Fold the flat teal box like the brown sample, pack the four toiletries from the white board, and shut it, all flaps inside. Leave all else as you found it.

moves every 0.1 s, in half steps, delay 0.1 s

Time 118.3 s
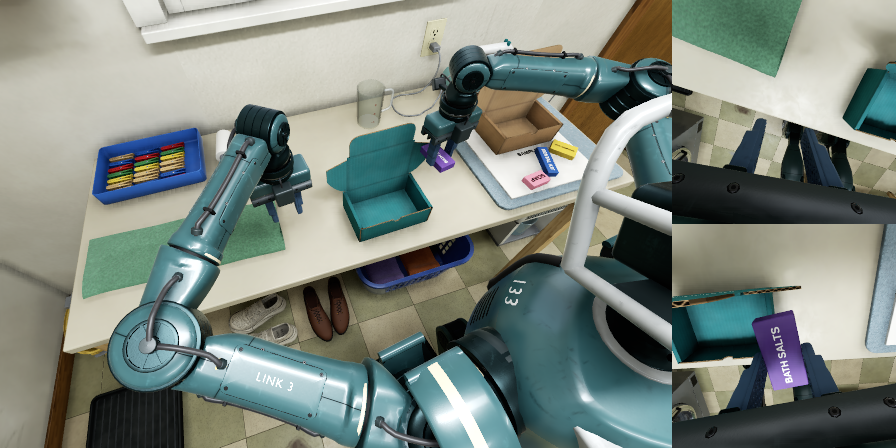C557 R554633378501600500590499543039e631586372 L472631339500600500592500540040e451588267

R383516450500516503500e391496482
R395538456e401512482
R412562461500504500500e415528484
R431580471e432536485
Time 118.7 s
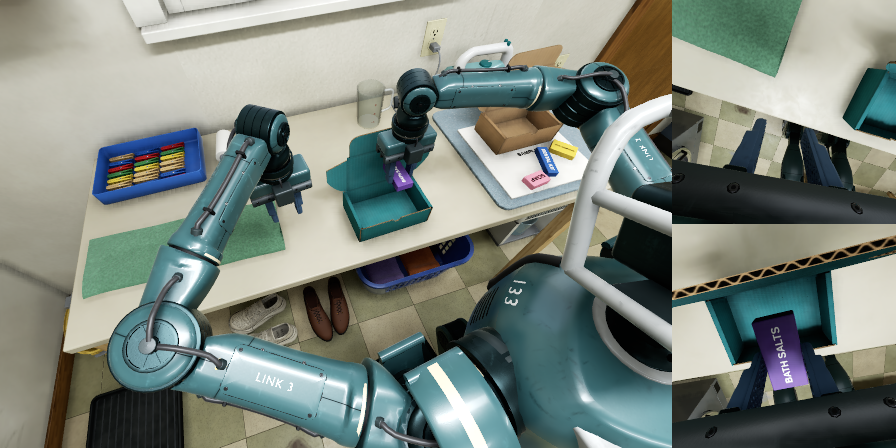C557 R529641367501600500594500534039e604587368 L472631339500600500592500540040e451588267

R444584478
R467554488
R489520496
hold
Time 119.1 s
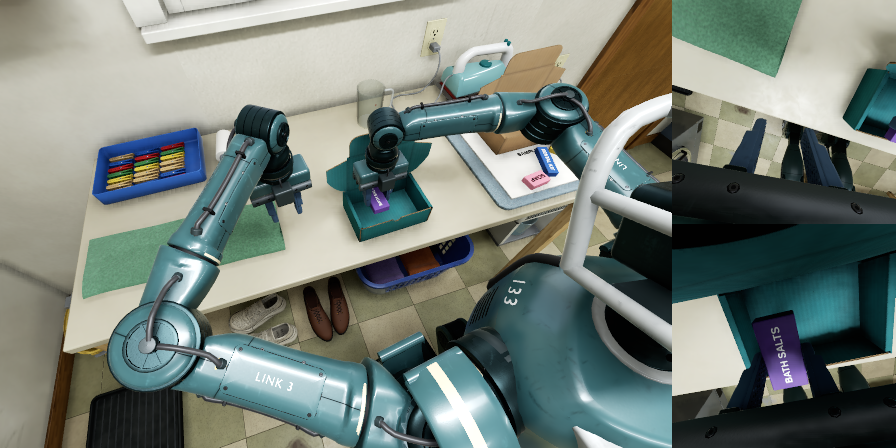C557 R521652364501600500594499533039e596593366 L472631339500600500592500540040e451588267

hold
hold
hold
R494522505
R489546509
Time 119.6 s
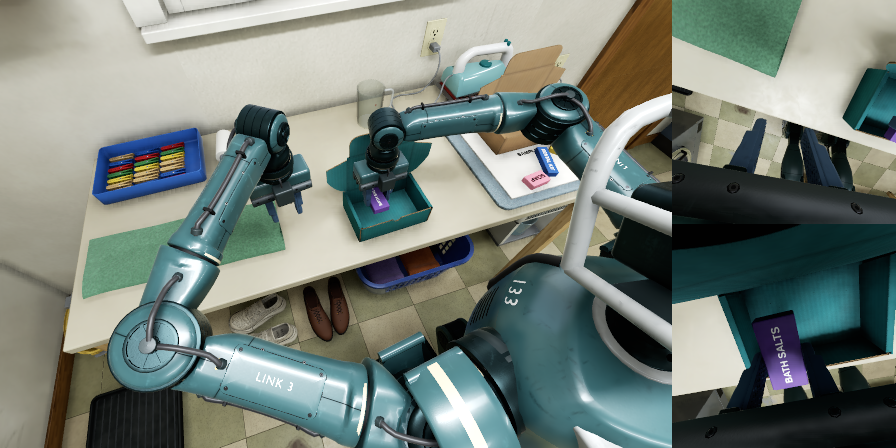C557 R521652364500600500594500533039e596593366 L472631339500600500592500540040e451588267

R492564506
R497564503501500502500
R500564500
R500560500
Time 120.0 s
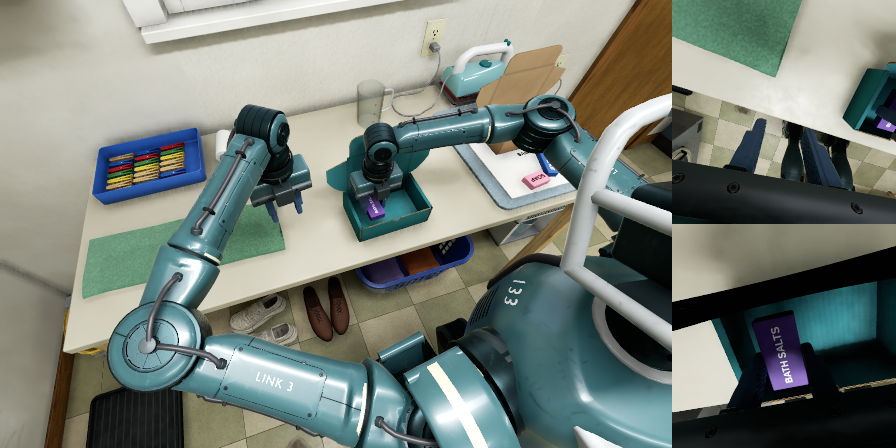C557 R520665365500600500594500533039e594601367 L472631339500600500592500540040e451588267

R500546500e497518500
R500530500
hold
R500504500
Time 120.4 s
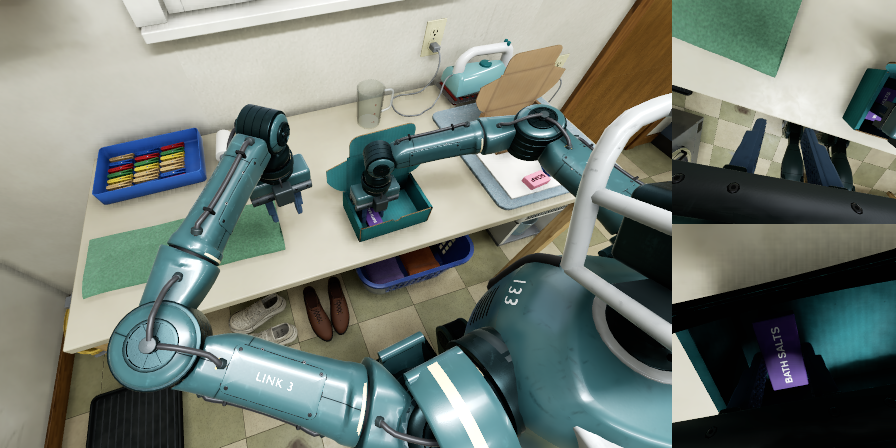C557 R520674365500600500594500533039e593604367 L472631339500600500592500540040e451588267

hold
hold
R500500500500500500525
hold
hold
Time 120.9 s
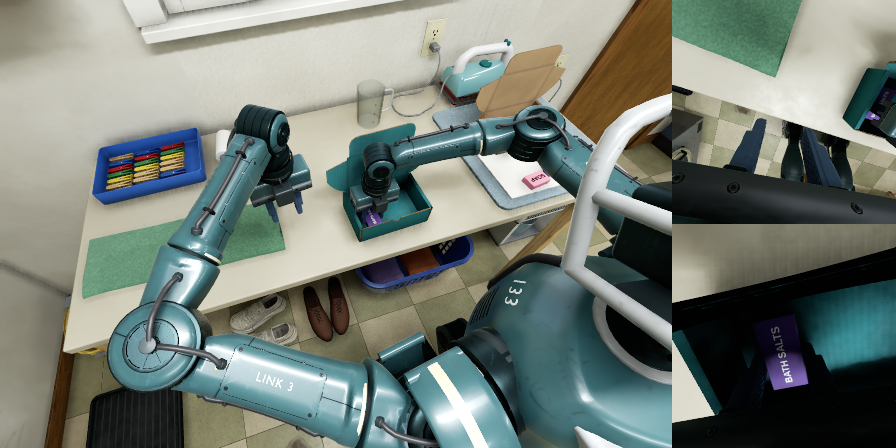C557 R520674365500600500594500533048e593604367 L472631339500600500592500540040e451588267

hold
hold
hold
R500486500
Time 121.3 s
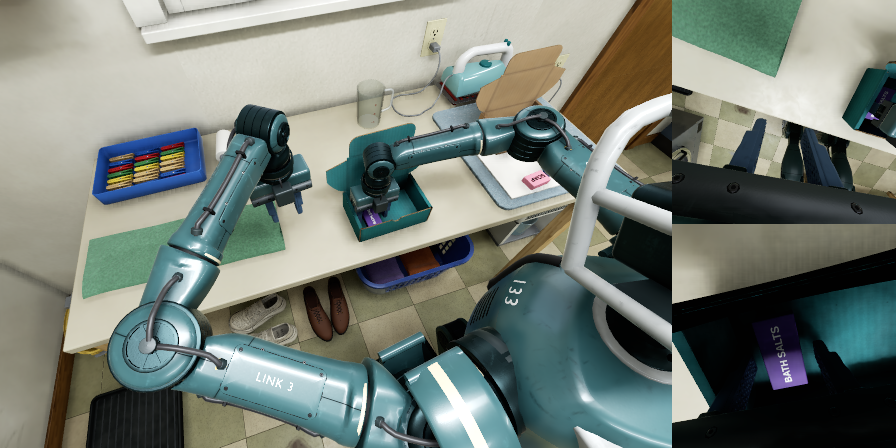C557 R520674365500600500594500533064e593604367 L472631339500600500592500540040e451588267

R500464500
R500434497
R502408493
R511390494e517442499
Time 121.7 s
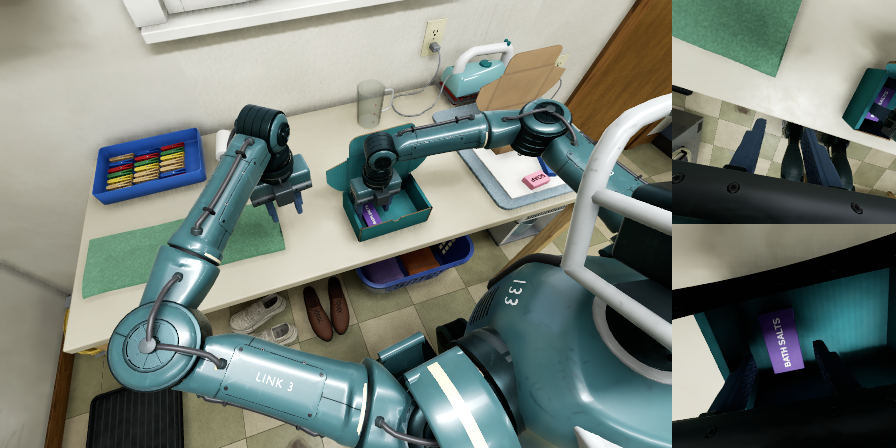C557 R520662365500600500594500533064e595598367 L472631339500600500592500540040e451588267

R526384500e528434500
R550390514e550442508
R577406528e574452515
R601430542e599466521
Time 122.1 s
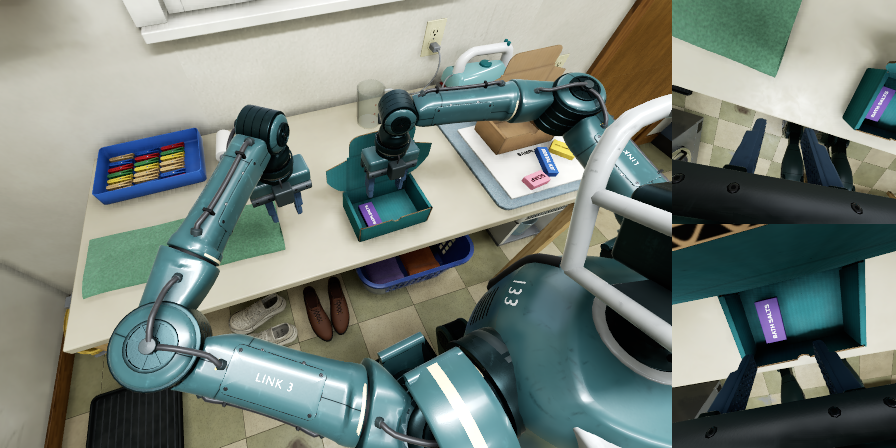C557 R530639367500600501594500533064e605586368 L472631339500600500592500540040e451588267

R618458548499498498500e614482521
R625482551499496498500e622498518
R627496552499496498500e621508510
R628500554499492498500e619514502
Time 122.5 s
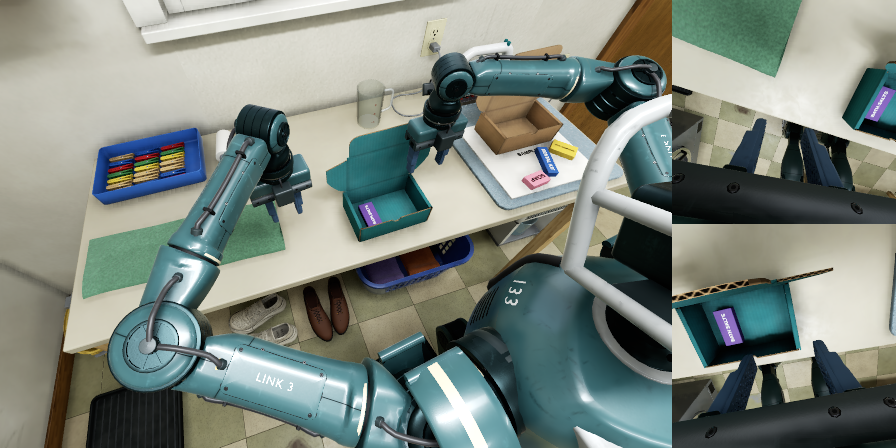C557 R555633377500600500594500535064e630585372 L472631339500600500592500540040e451588267

R629502553499488498500e619518492
R629500553500486500500e613520484
R631500551500484500500e609522476
R629500553499482498500e601522470
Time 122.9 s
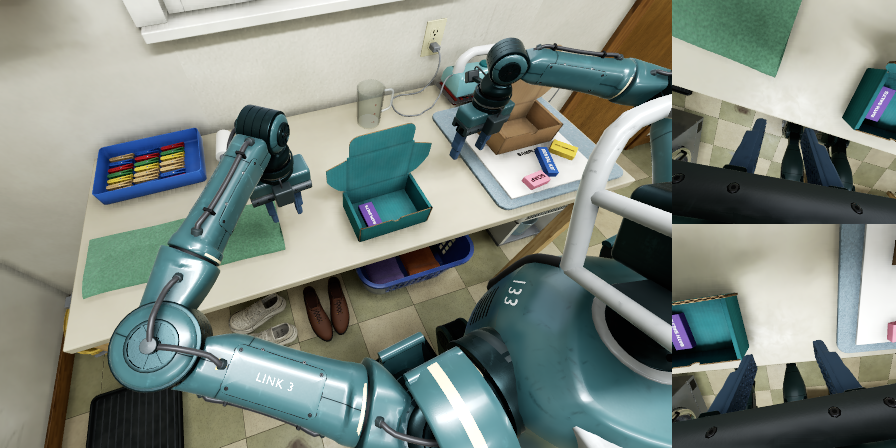C557 R582633388499600500590501544064e654589368 L472631339500600500592500540040e451588267

R628502551499480498500e591524466
R627502552499480498500e582522462
R628500551502480499500
R629500553502482499500
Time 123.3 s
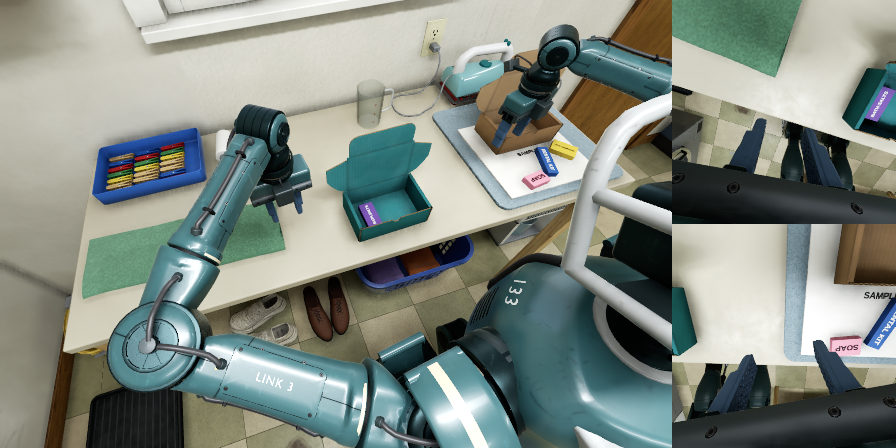C557 R605634397499600499583501555064e668592363 L472631339500600500592500540040e451588267

R628500551500482500500
R629500553499480498500
R631500554500480497500
R629506553502480499500
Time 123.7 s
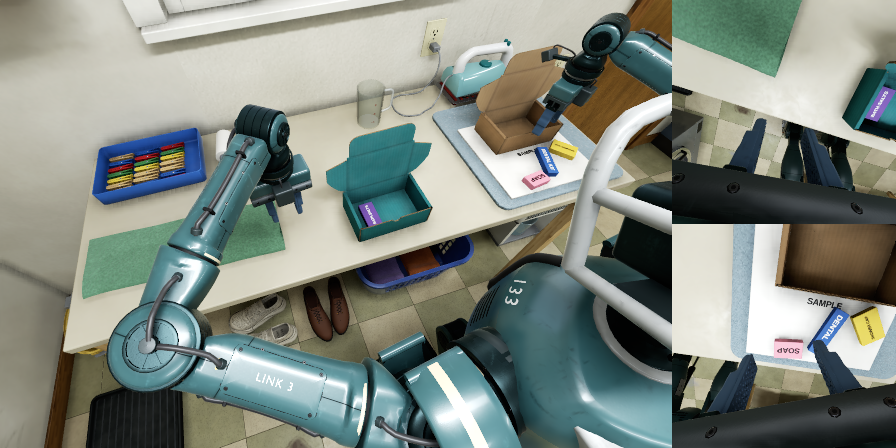C557 R636634409500600499574501567064e682598354 L472631339500600500592500540040e451588267

R625516551500480500500e521506481
R614534547500480500500e514504486
R601554542502480499500
R582576534502480499500
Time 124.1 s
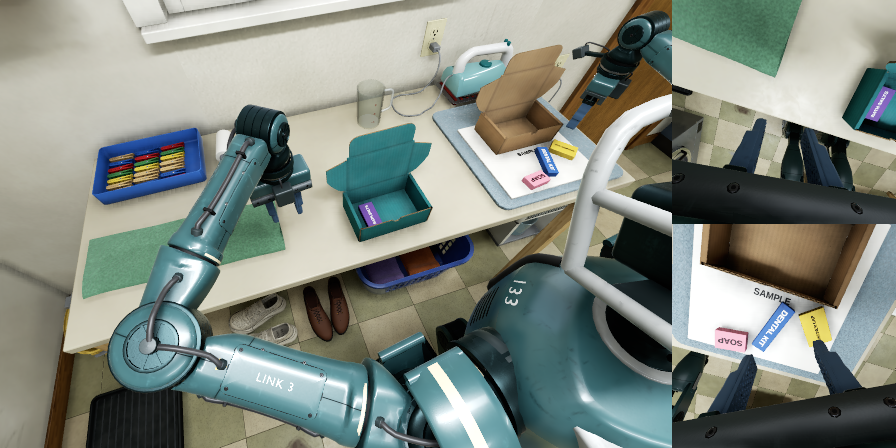C557 R660640419499600499564501577064e685600350 L472631339500600500592500540040e451588267

R567590529502482499500
R545574521502488499500
R520538509
hold
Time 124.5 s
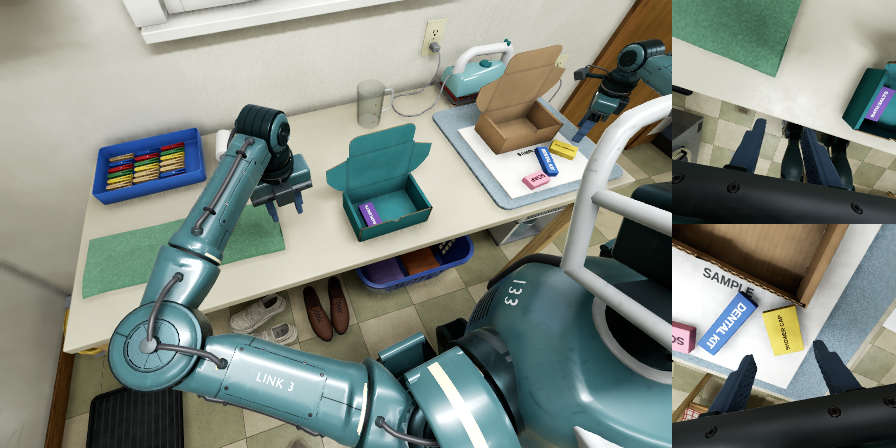C557 R670654423500600499557501582064e686603350 L472631339500600500592500540040e451588267

hold
R500500500
R498518501
R496550501500498500500
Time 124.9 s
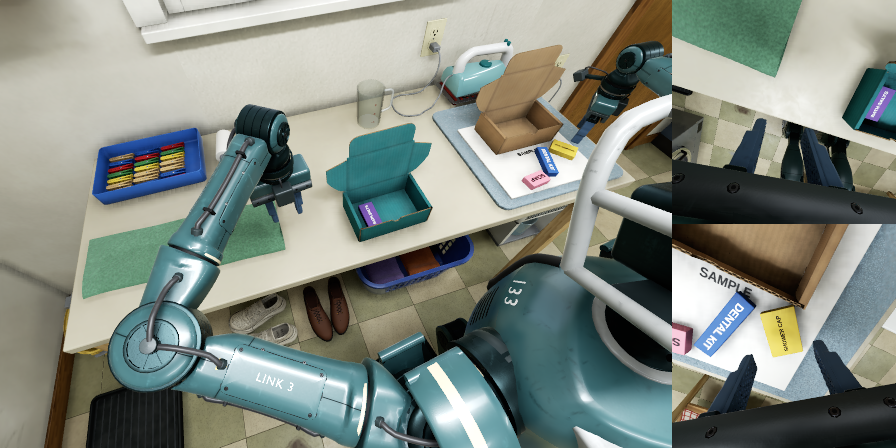C557 R670655423500600500557500582064e686604350 L472631339500600500592500540040e451588267

R496566501
R500562500
R500546500
R499532498
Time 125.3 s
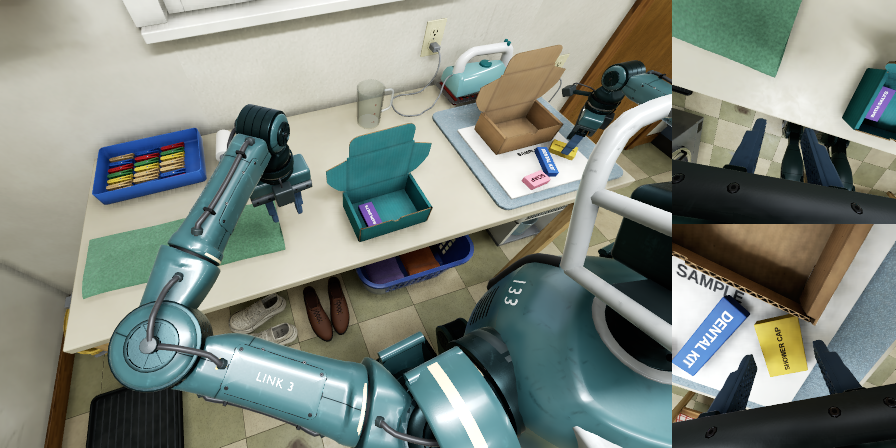C557 R669668423500600500556500583064e686607350 L472631339500600500592500540040e451588267

R499520498
R500510500
hold
hold
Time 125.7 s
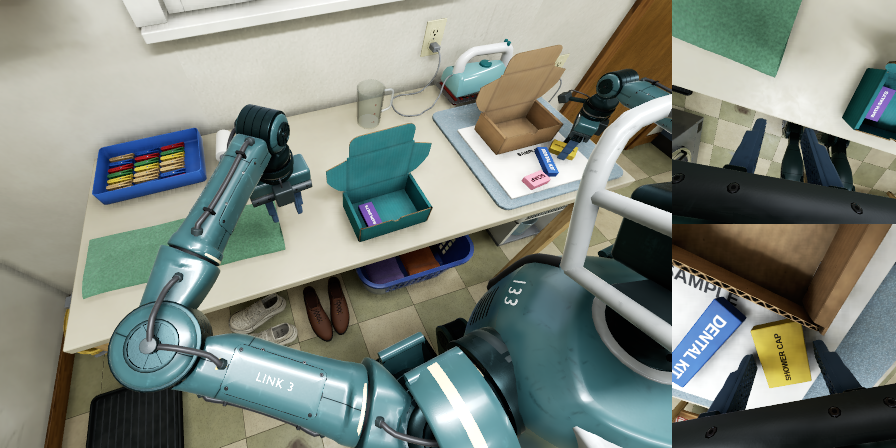C557 R669670423500600500556500583064e686607350 L472631339500600500592500540040e451588267

hold
R500498500500500500495
hold
R500500500500500500495
hold
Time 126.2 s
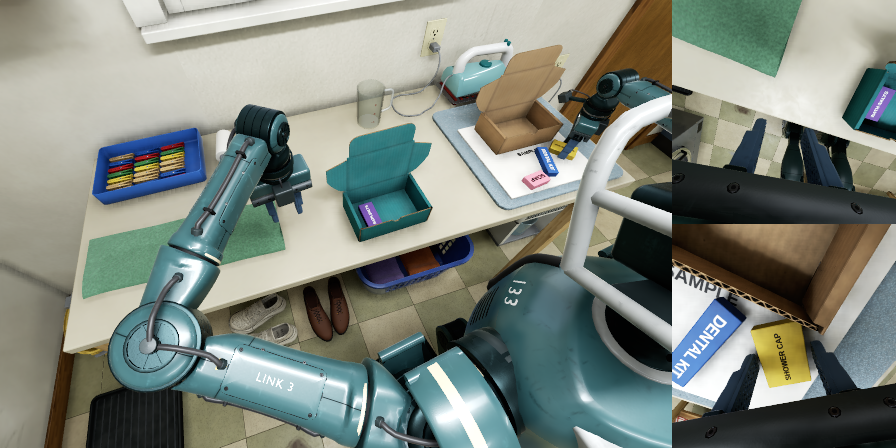C557 R669670423500600500556500583055e686607350 L472631339500600500592500540040e451588267

R500500500500500500495
hold
R500500500500500500495
hold
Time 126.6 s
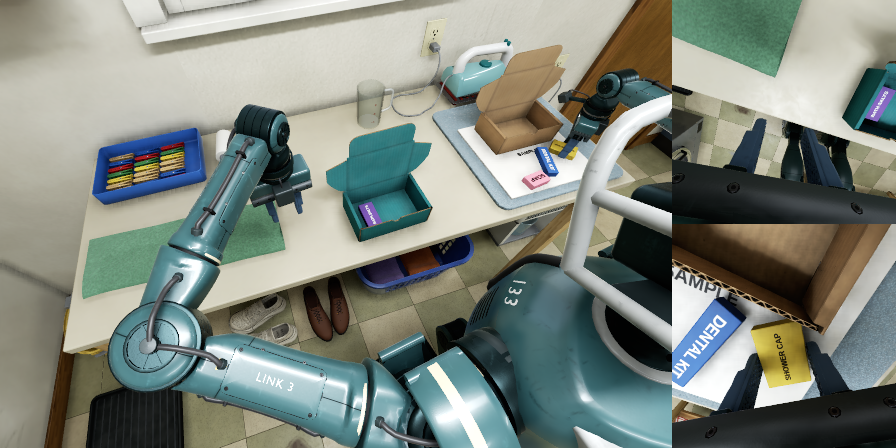C557 R669670423500600500556500583047e686607350 L472631339500600500592500540040e451588267

R500500500500500500495
hold
R500490500500500500495
R500474500
R500446500
R499420498
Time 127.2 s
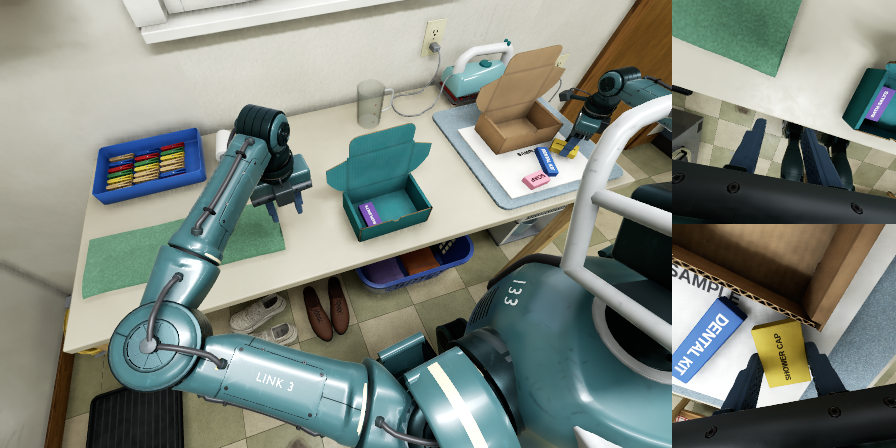C557 R669668423500600500556500583046e686607350 L472631339500600500592500540040e451588267

R489400493500504500500e500472497
R476390486500508500500
R452394479500514500500
R428412471499518498500
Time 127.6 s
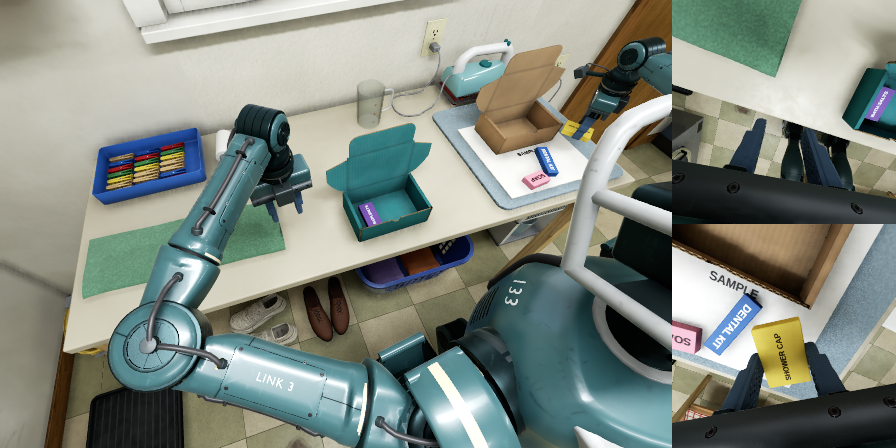C557 R666646421500600501559500581046e686601349 L472631339500600500592500540040e451588267

R404434464499522498500
R388460457500522500500
R383484453498522501500
R379496451498522501500e476488522
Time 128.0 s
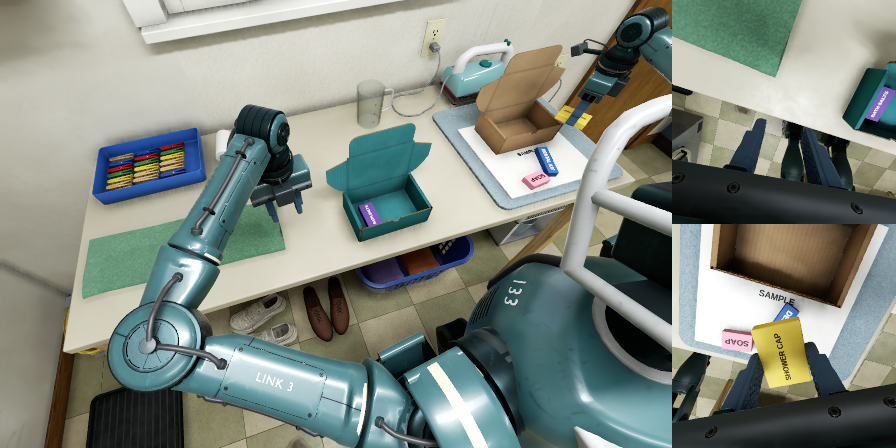C557 R645634413501600501571499571046e683599352 L472631339500600500592500540040e451588267

R379502451498522501500e472480523
R376502451498522501500
R376500451498522501500
R377502452501522502500
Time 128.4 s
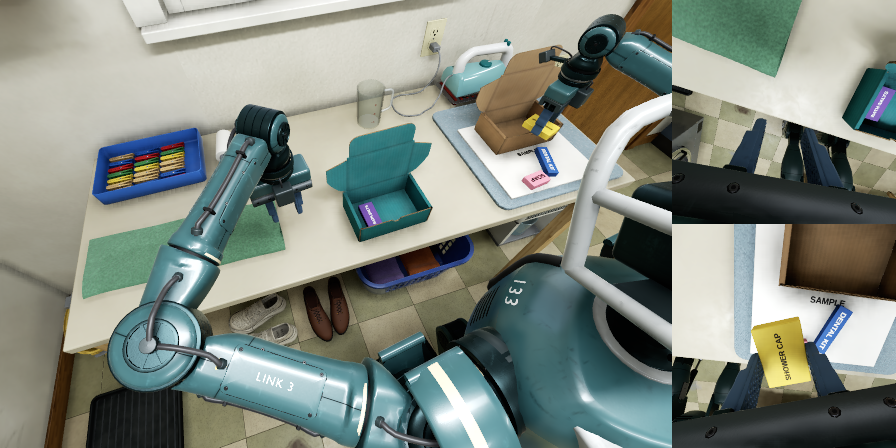C557 R620633403501600500581500559046e676595358 L472631339500600500592500540040e451588267

R377502452501522502500
R376500451498522501500e428476538
R377500452498520501500e421474535
R379500451500520500500e415476532
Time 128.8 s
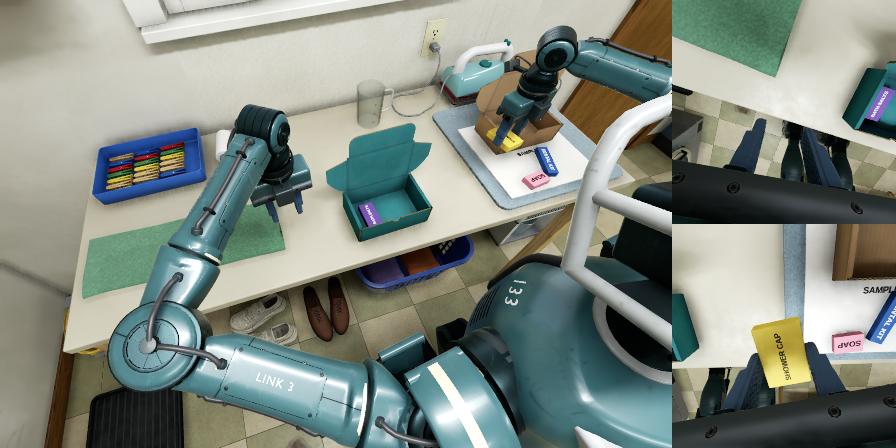C557 R595634393500600500589500546046e661590366 L472631339500600500592500540040e451588267

R380500450501518502500e410480529
R380500453501512502500e404482524
R379504451498508501500e394484518
R380514453498506501500e392490512
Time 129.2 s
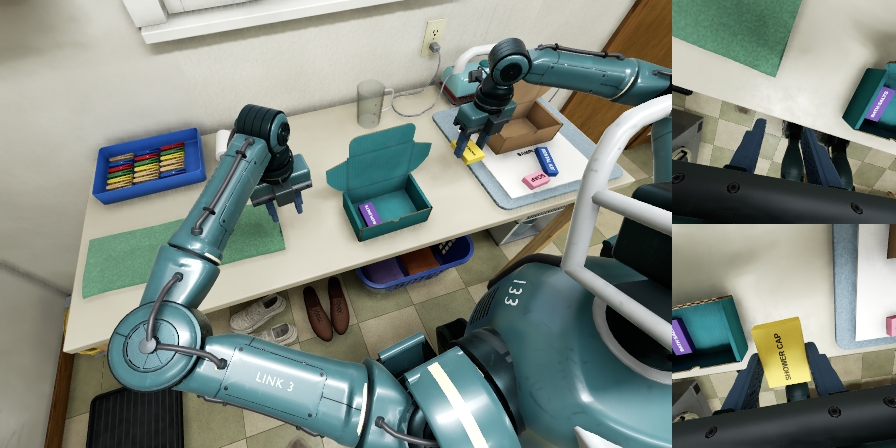C557 R570634383500600500593499536046e640586371 L472631339500600500592500540040e451588267

R390530455
R405550461501502502500
R421570469
R434582476
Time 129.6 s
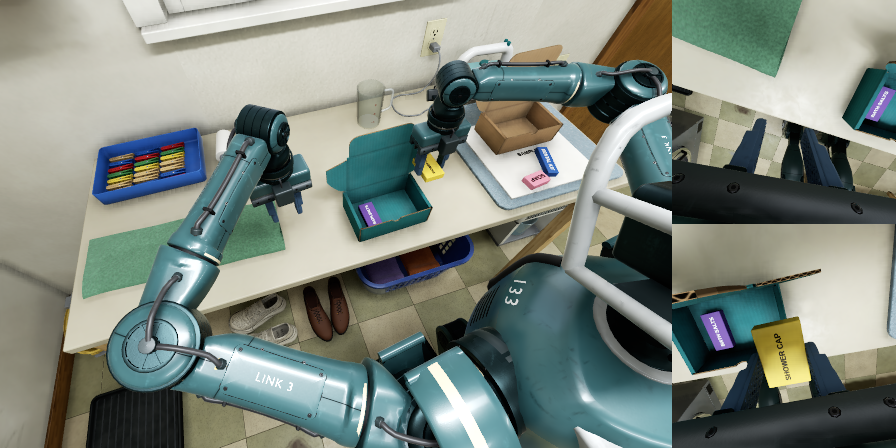C557 R548641374500600500594500533046e621589373 L472631339500600500592500540040e451588267

R455568482
R480534491
hold
hold
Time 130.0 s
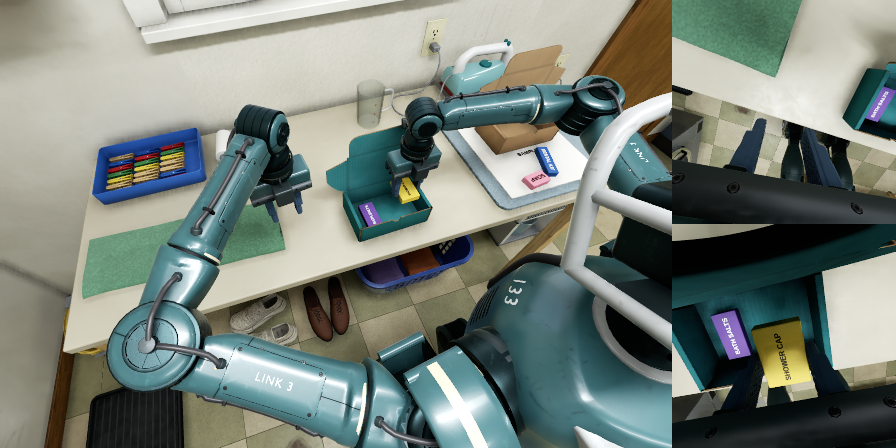C557 R540652371500600500594500533046e615594373 L472631339500600500592500540040e451588267

hold
R499524508e497504500
R500548516
R502564512
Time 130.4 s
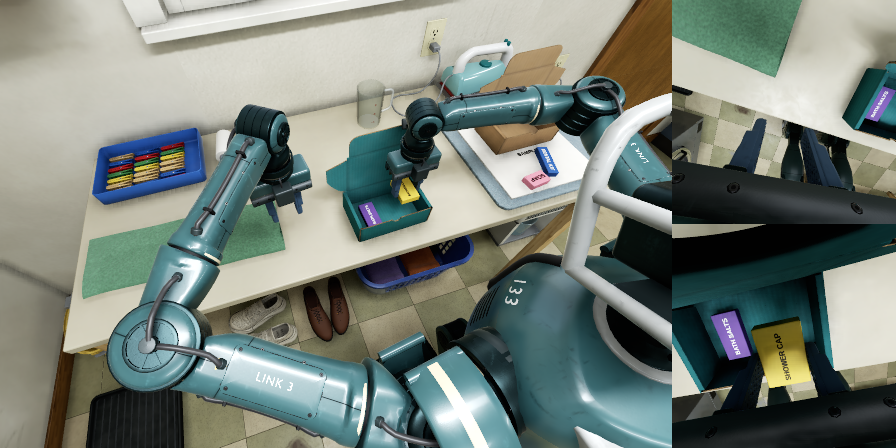C557 R540654371500600500594500533046e615594373 L472631339500600500592500540040e451588267

R501564504
R500564500
R500560500
R500546500
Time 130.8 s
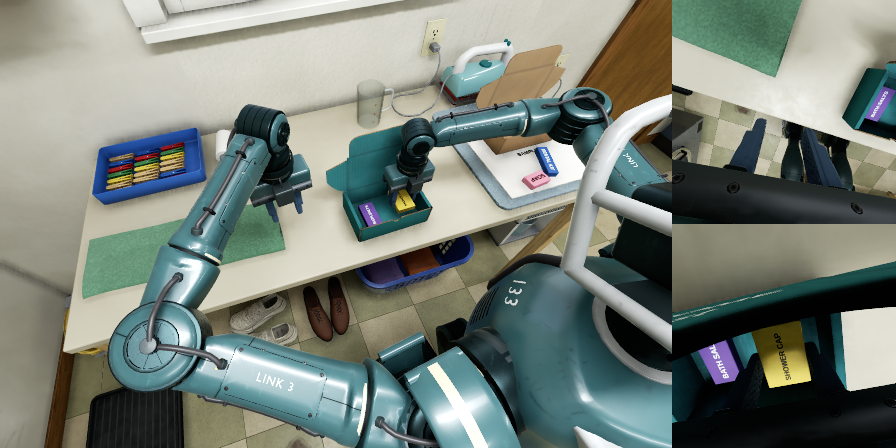C557 R540667373500600500594500533046e614601374 L472631339500600500592500540040e451588267

R500530500
R500514500
hold
hold
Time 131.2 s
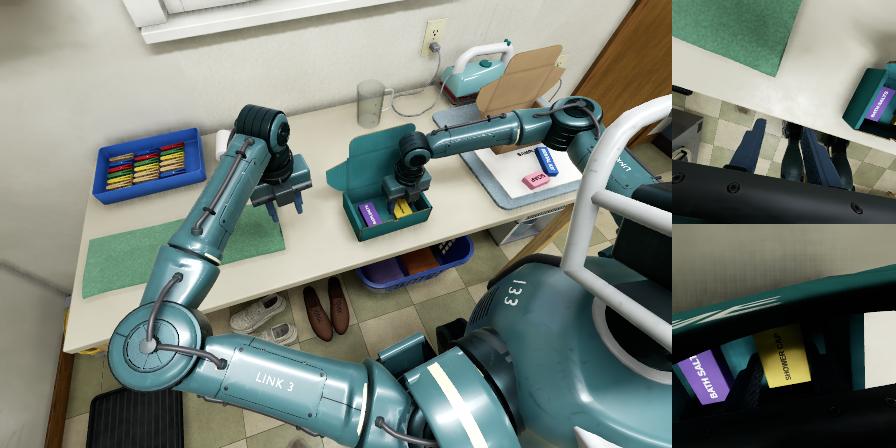C557 R540674373500600500594500533046e613605374 L472631339500600500592500540040e451588267

hold
R500500500500500500512
hold
hold
hold
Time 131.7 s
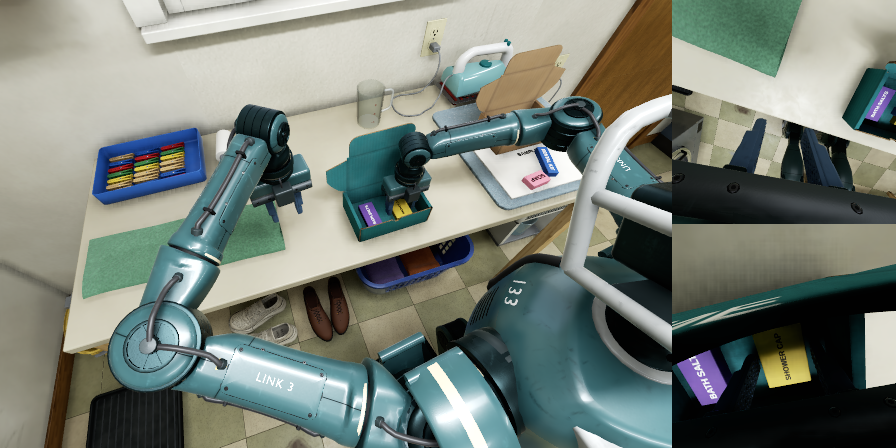C557 R540674373500600500594500533058e613605374 L472631339500600500592500540040e451588267

R500488500
R500470500
R500442497e503462497
R502416493
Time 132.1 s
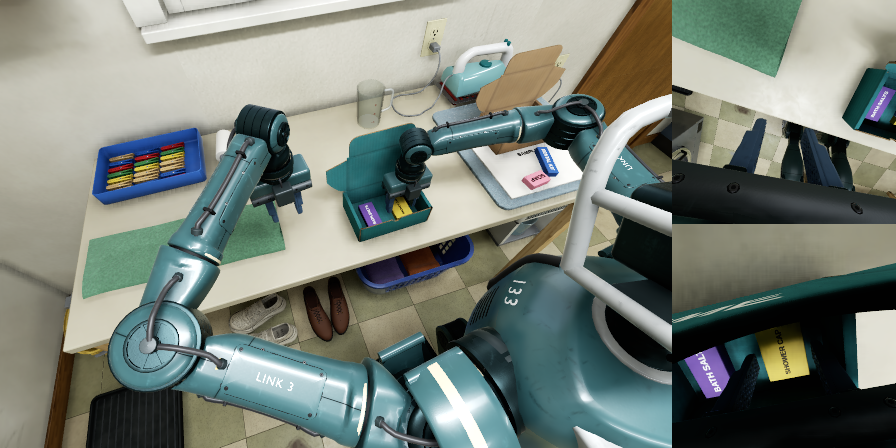C557 R540668373500600500594500533058e614601374 L472631339500600500592500540040e451588267

R508396494
R515390496
R532394505
R555398517e555450495
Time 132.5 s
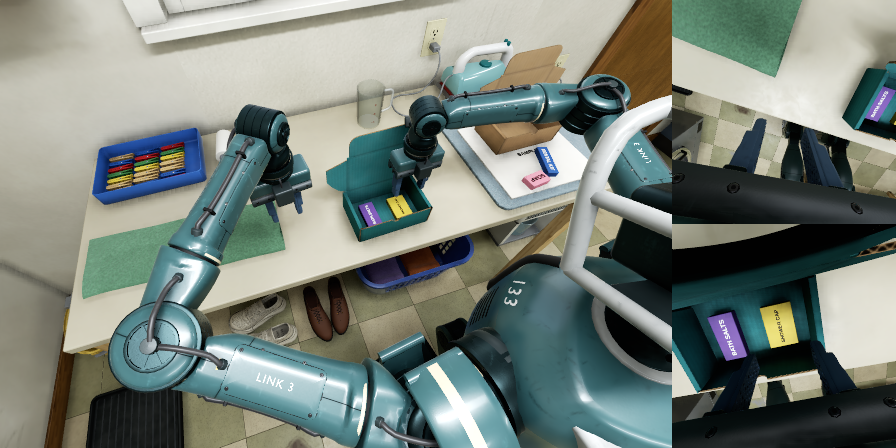C557 R542649372500600500594500533058e617593373 L472631339500600500592500540040e451588267

R581416527
R602444534500502500500
R617472540499504498500
R619490543499504498500e608506488
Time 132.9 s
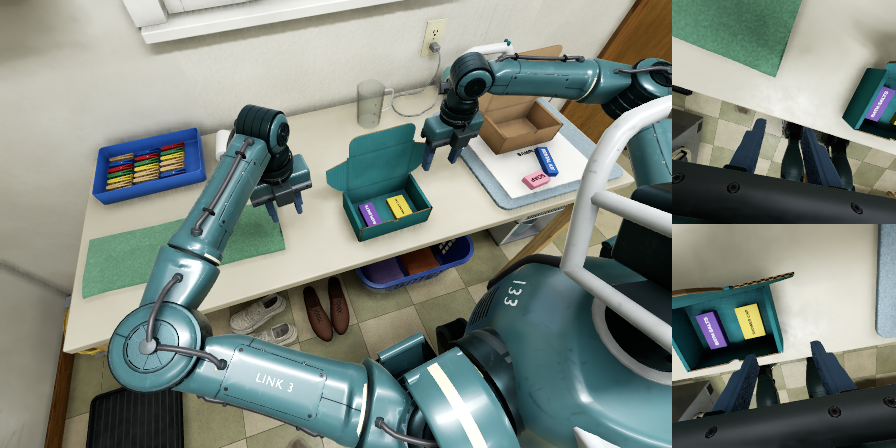C557 R563634379499600500595501532058e638586372 L472631339500600500592500540040e451588267

R620498544499506498500
R622500543500510500500
R623500542502514499500
R623500542500516497500
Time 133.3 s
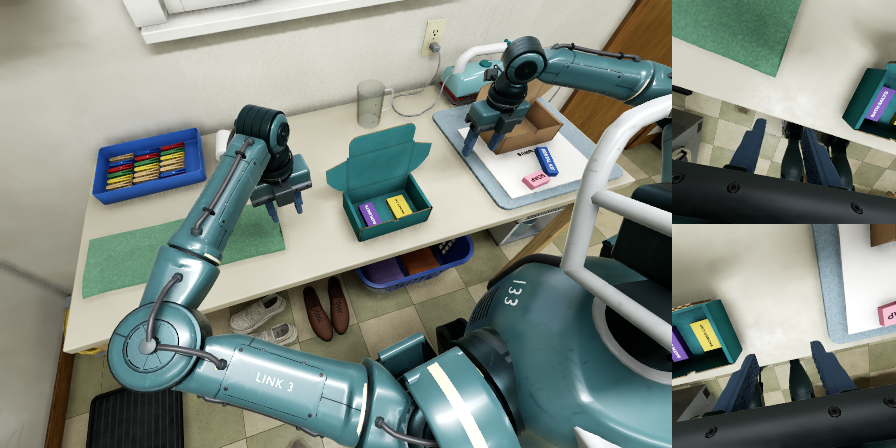C557 R585633386499600500596501527058e655588368 L472631339500600500592500540040e451588267

R621500542499514498500e583518459
R622500543500514500500e577518456
R622500543500514500500e567518456
R622500543500514497500
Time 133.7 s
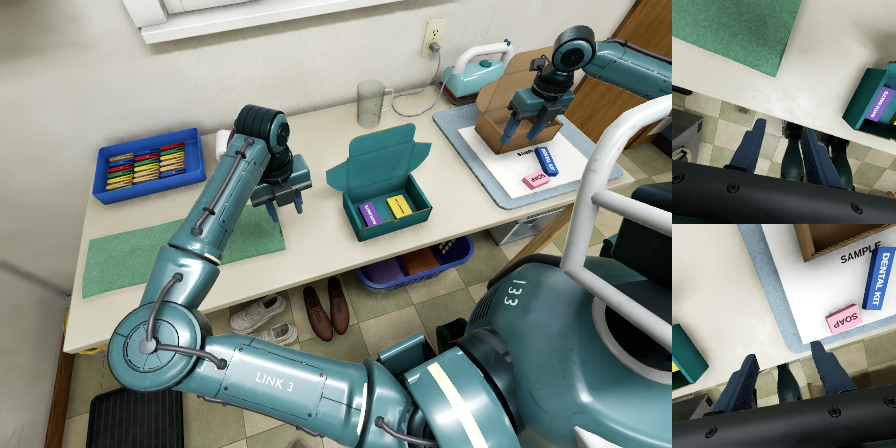C557 R614633396499600500599501516058e676594357 L472631339500600500592500540040e451588267

R621508542500516497500
R618518541500516500500
R607538537500514500500
R589558531502512499500
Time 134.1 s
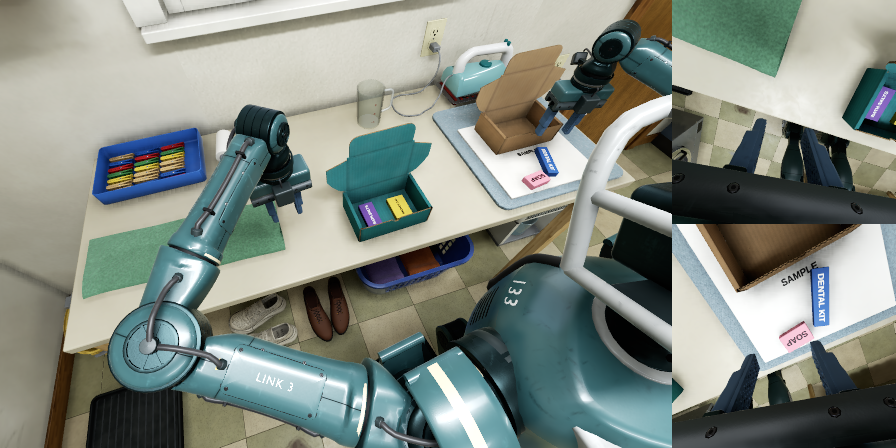C557 R638637405499600500600501505058e686600349 L472631339500600500592500540040e451588267

R571576525500512497500
R558586520500510497500
R540572514502508499500
R521538507
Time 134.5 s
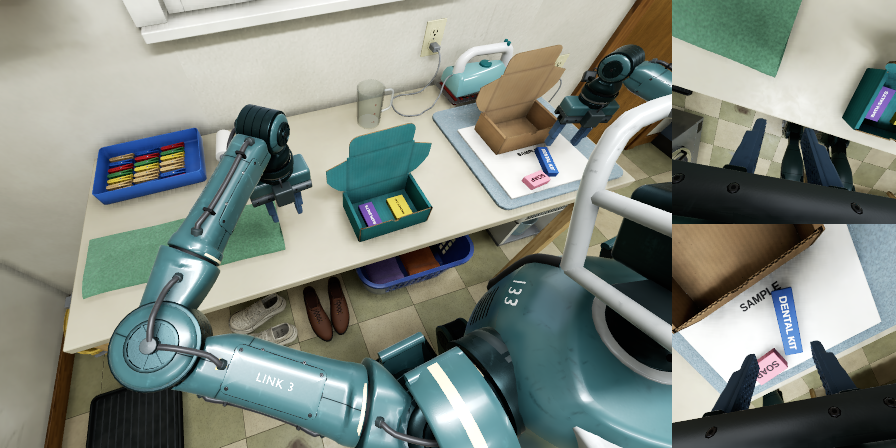C557 R650652409500600500600500498058e689603346 L472631339500600500592500540040e451588267

hold
R497498500500500500500
R497498500
R500518500500500500495
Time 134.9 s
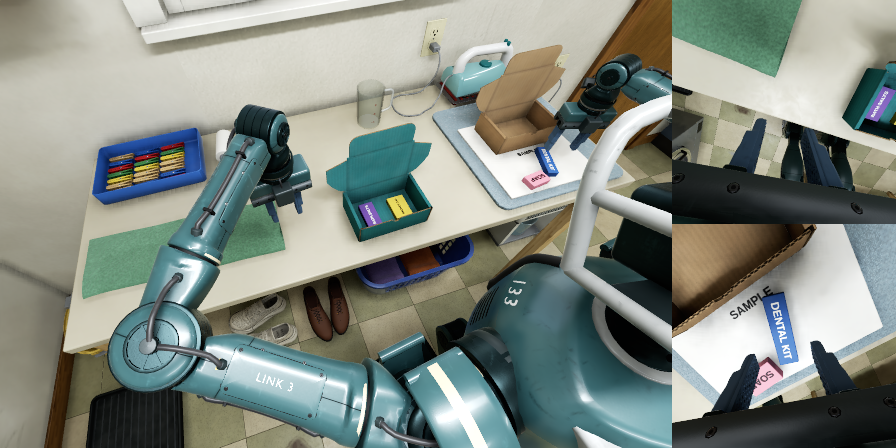C557 R651654409500600500600500497058e690604345 L472631339500600500592500540040e451588267

R500550500
R502570499
R500562500500500500495
R500548500e497502500
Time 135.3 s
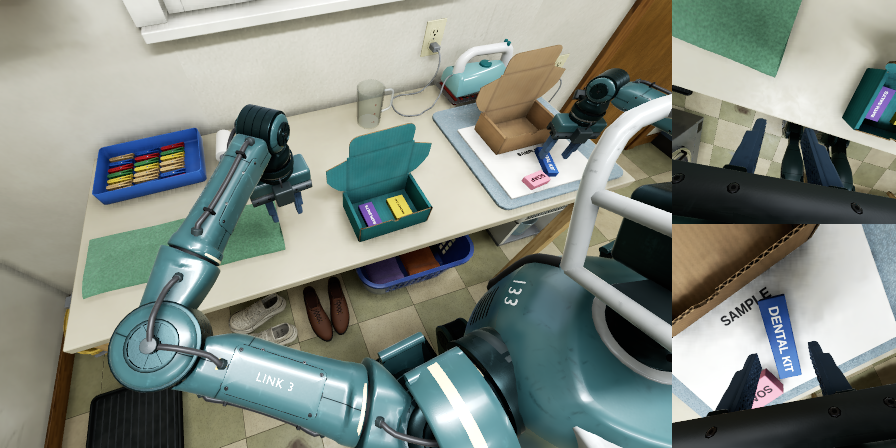C557 R651666409500600500600500497048e690606345 L472631339500600500592500540040e451588267

R500534500e499496498
R500520500
hold
R500502500
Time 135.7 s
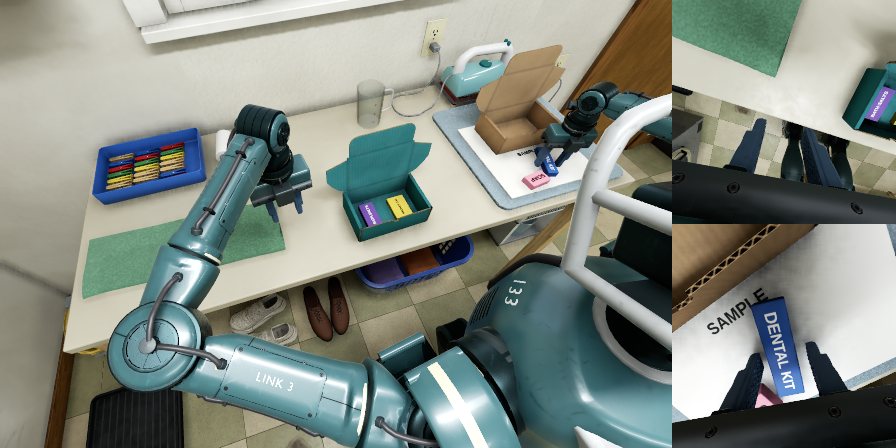C557 R651670409500600500600500497048e690606345 L472631339500600500592500540040e451588267

R500500500500500500497
hold
hold
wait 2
R500500500500500500495
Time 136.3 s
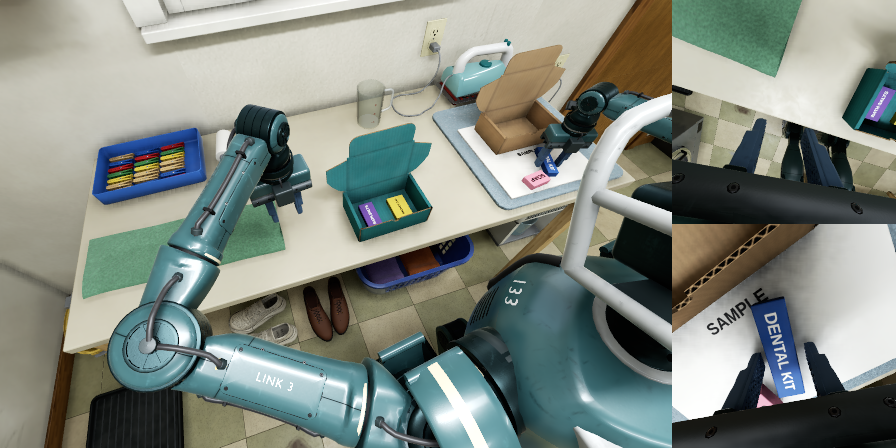C557 R651670409500600500600500497045e690606345 L472631339500600500592500540040e451588267

hold
R500500500500500500495
hold
R500500500500500500495
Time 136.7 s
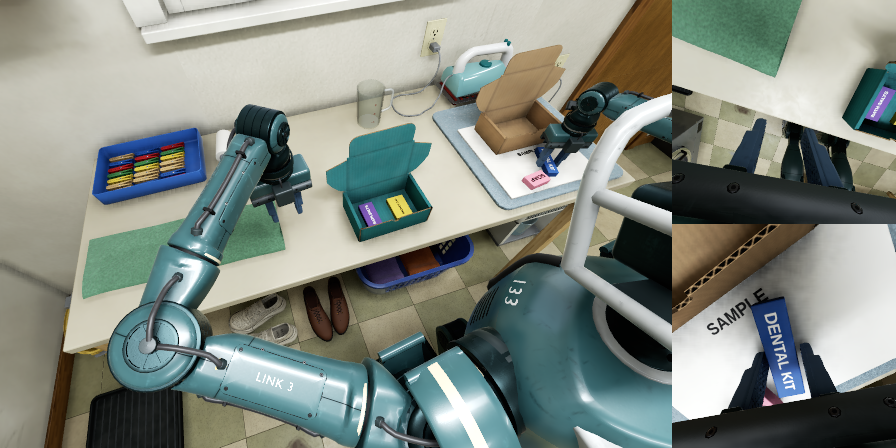C557 R651670409500600500600500497035e690606345 L472631339500600500592500540040e451588267

hold
R500500500500500500495
hold
hold
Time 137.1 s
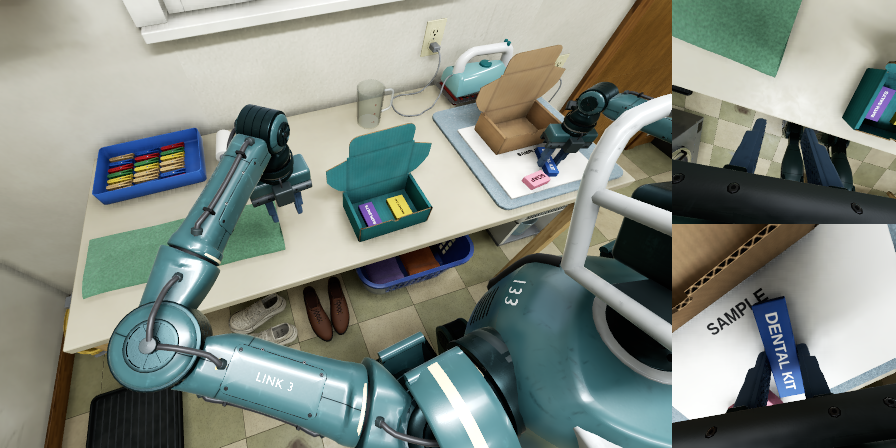C557 R651670409500600500600500497029e690606345 L472631339500600500592500540040e451588267

hold
R500490500500500500495
R500474500
R500446500
R499418498
R489400496500498500500
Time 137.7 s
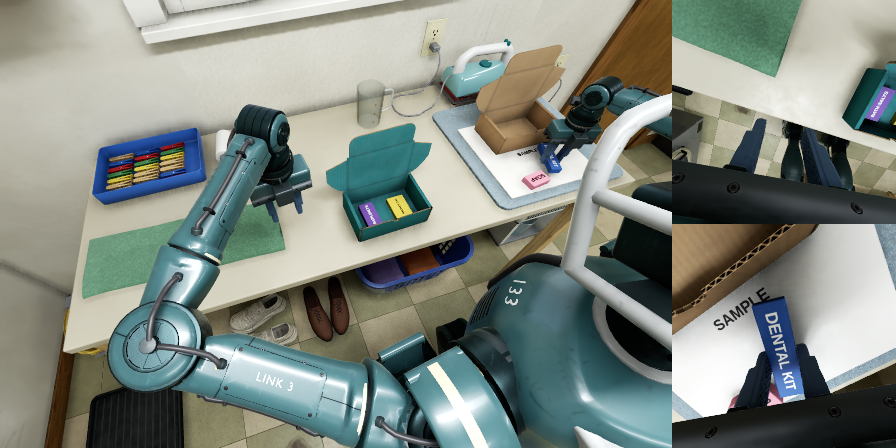C557 R651663409500600500600500497029e690605345 L472631339500600500592500540040e451588267

R475392492498496501500
R452396485498492501500
R427408476500490500500
R405432468499488498500e468468531
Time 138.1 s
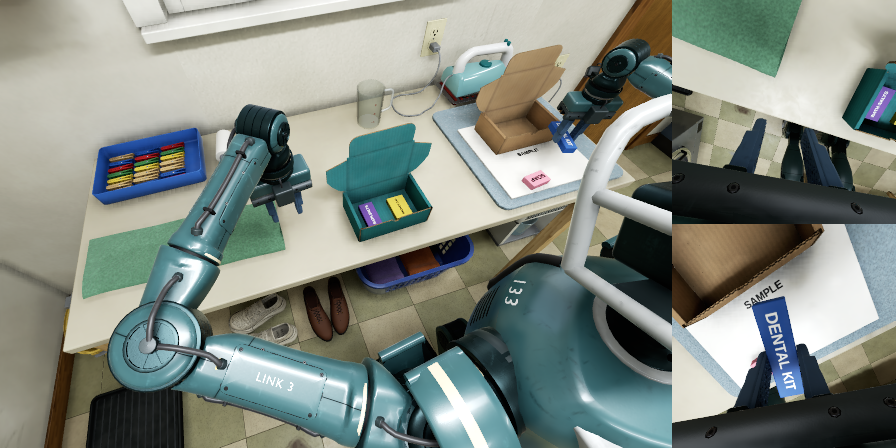C557 R644641407499600500600501501029e687601348 L472631339500600500592500540040e451588267

R390458462500486500500e460470537
R381480460500486500500e456474538
R375494457500486500500e449476541
R375498457498488501500e440476543
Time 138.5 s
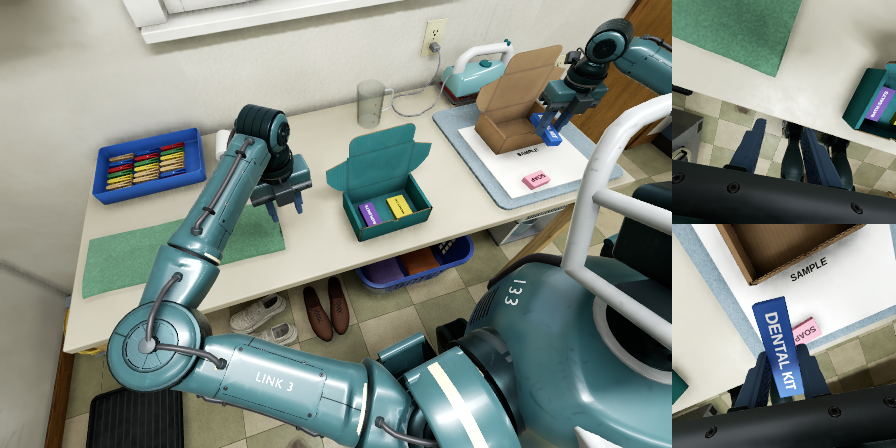C557 R625633400500600500600500509029e681596354 L472631339500600500592500540040e451588267

R375500457498488501500e433476544
R377502458500488503500e424478543
R375502457501488502500e417476541
R375502457500488500500e408478538
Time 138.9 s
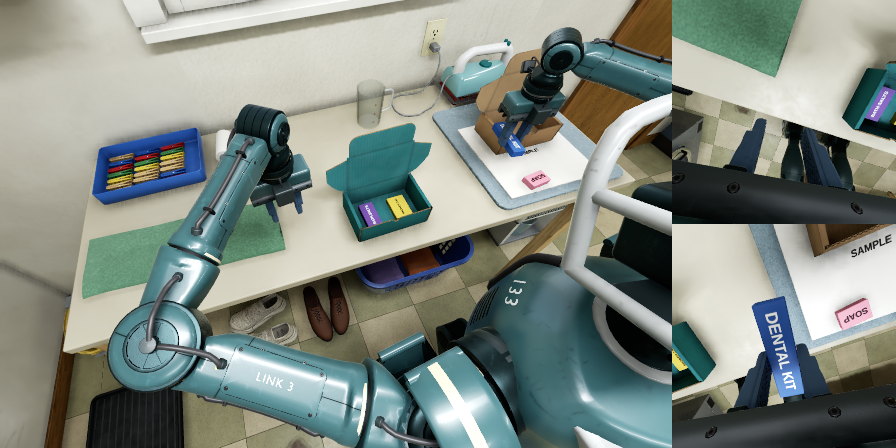C557 R596633390500600500598500519029e662590365 L472631339500600500592500540040e451588267

R378500457500488500500e401480533
R375500457500488503500e396482527
R377498458500488503500e393484520
R378498460501490502500e386486512
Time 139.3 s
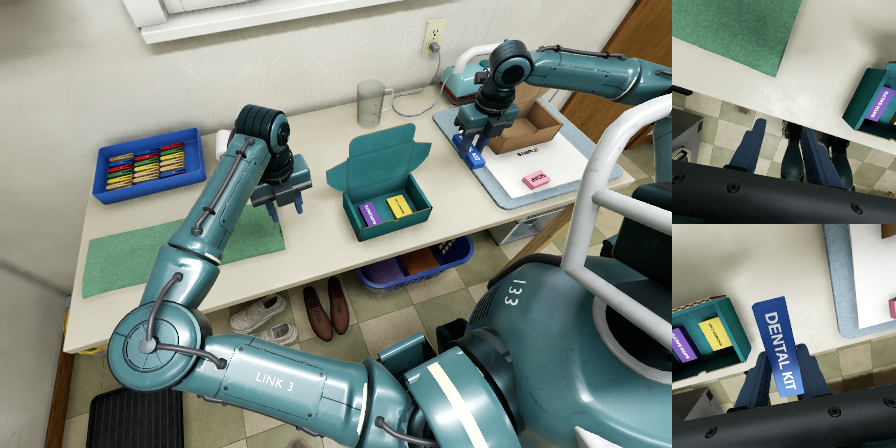C557 R570633381500600500596500528029e641586371 L472631339500600500592500540040e451588267

R378500457500492500500e384490503
R377506455e383494494
R379514458501496502500e385500487
R389530461e394510483
